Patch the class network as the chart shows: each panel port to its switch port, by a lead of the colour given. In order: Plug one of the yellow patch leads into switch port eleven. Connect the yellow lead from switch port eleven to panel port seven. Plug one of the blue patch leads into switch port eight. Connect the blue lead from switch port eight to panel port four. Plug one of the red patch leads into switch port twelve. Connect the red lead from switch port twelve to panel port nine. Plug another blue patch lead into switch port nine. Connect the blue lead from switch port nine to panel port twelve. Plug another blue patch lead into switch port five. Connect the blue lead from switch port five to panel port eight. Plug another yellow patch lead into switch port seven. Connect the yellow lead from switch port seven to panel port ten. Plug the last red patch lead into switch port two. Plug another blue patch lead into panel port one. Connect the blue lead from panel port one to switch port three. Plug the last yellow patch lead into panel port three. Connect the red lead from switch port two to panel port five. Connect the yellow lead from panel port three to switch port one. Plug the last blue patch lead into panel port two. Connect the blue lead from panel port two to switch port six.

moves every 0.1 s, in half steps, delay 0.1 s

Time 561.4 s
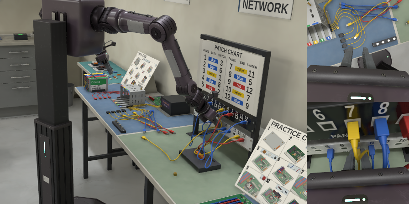C518 R588659662564571529541500409013e511542633 L444629778542591502504500400023e354571818

hold
R510496504501500499500
R517494508501500496500
R525492512503500494500
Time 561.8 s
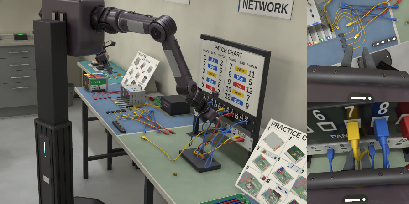C518 R588659663564571529541500409013e512542633 L444629778542591502504500400023e354571818

R529490513504500493500
R529488513
R520490508
R512492505503500494500
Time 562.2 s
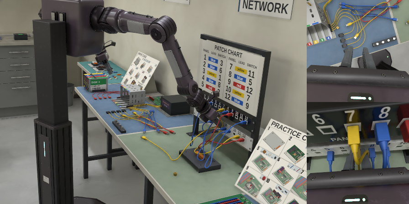C518 R589659663564571529541500409013e512542634 L444629778542591502504500400023e354571818

R503494500503500497500
R496496499501500499500
R490496496500500500500
R490498496
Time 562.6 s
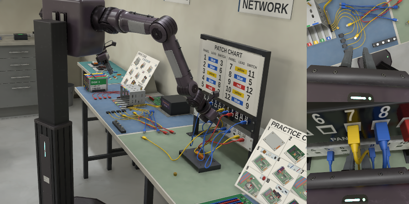C518 R589659663565570529541500409013e512542633 L445629778542591502504500400023e353571818

hold
hold
hold
R491498498499500501510
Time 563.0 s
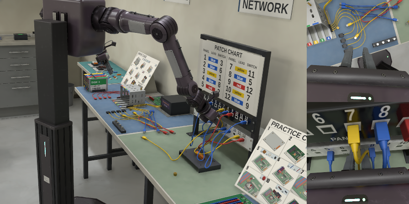C518 R589659663565570529541500409013e512542633 L444629778542591502504500400023e353571818

hold
R490498496
hold
hold
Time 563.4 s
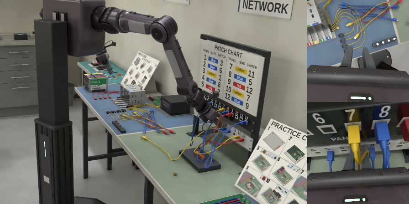C518 R588659663565571529541500409023e511541633 L444629778542591502504500400023e353571818

hold
R497498497
R484488494
R467476486
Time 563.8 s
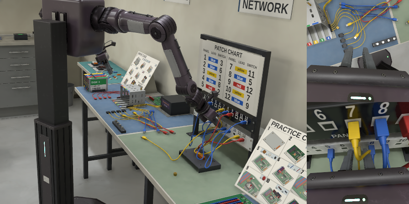C518 R587658662564571528541500409023e510540632 L444629778542591502504500400023e353571818

R448466477
R432462471
R419462467
R413464464
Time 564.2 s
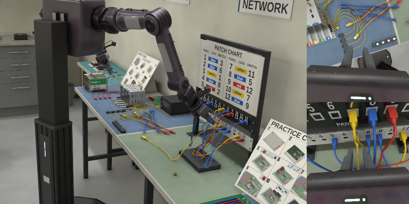C518 R573651656565571528541500409023e502531625 L444629778542591502504500400023e353571818

R412464466501496501500
R417464473501492501500
R422464488500484500500
R429464503501474499500
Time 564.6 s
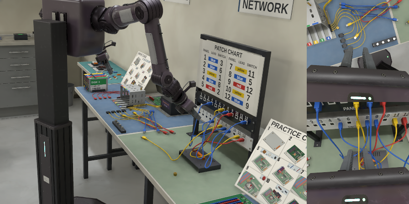C518 R555643650562571533546500411023e494520621 L444629778542591502504500400023e353571818

R436466514500468500500
R437466521500464500500
R439464523500462500500e480464504
R439464523500462500500
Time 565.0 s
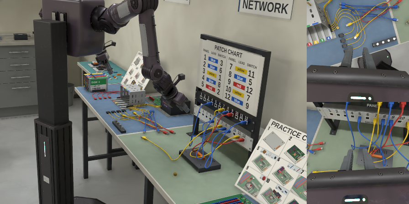C518 R541635654551571547568500427023e490512622 L444629778542591502504500400023e353571818

R440470524501462501500
R445480525501462501500
R453500528500464500500
R460518532500464500500
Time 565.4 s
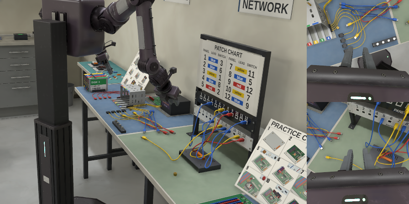C518 R529632659536572560586500449023e490507624 L444629778542591502504500400023e353571818

R466530534500462500500
R469536534500462500500
R468538535499464501500
R468538535499464501500
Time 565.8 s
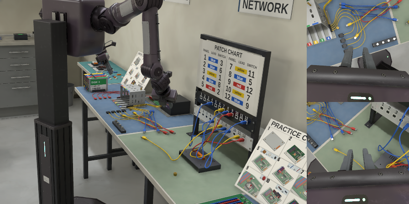C518 R523640667517572567597500476023e497514626 L444629778542591502504500400023e353571818

R466536537500464500500
R468536535499464499500
R468538535499464499500
R468538535500462500500
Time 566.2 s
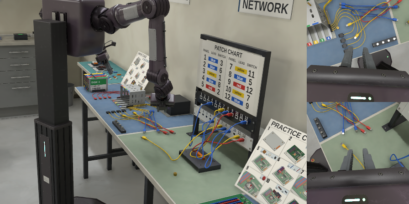C518 R516648675498572569600500504023e504521629 L444629778542591502504500400023e353571818

R468538535499462501500
R468536535497464500500
R468536535499464499500
R469536537499464499500
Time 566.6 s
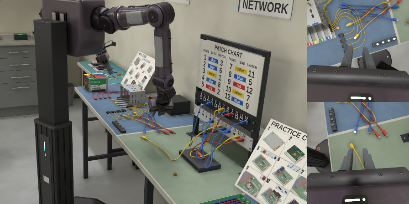C518 R509657684478573565595500532023e509529632 L444629778542591502504500400023e353571818

R469536537499464499500
R468538535500464500500
R469540534500464500500
R473542532499468499500
